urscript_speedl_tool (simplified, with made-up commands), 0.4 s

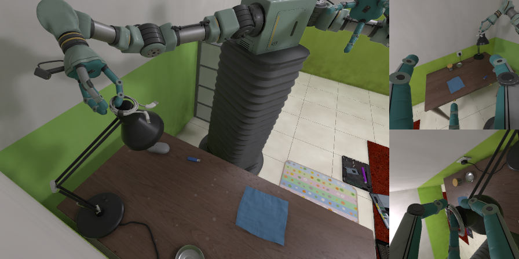R -200 311 375, 51 61 -61, 1 70 71, 30, tips 0 -23 147, 20 11 147, -20 11 146. L 500 181 648, -65 29 -70, -76 -26 59, 142, tips 0 82 147, 71 -41 147, -71 -41 147. Camera 773, 3 72 69, 100 -5 0

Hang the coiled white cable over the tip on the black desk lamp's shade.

right: speedl(in_tool([-0.006, -0.013, -0.009, -0.02, 0.08, -0.12]), a=5)
right: rq_move(172)
right: set_thumb([0.000, -0.027, 0.000])
right: set_index([0.023, 0.014, 0.001])
right: set_middle([-0.025, 0.015, 0.000])
left: speedl(in_tool([0.000, 0.000, 0.000, 0.00, 0.00, 0.00]), a=5)
left: rq_move(0)
left: set_thumb([0.000, 0.000, 0.000])
left: set_index([0.000, 0.000, 0.000])
left: set_middle([0.000, 0.000, 0.000])
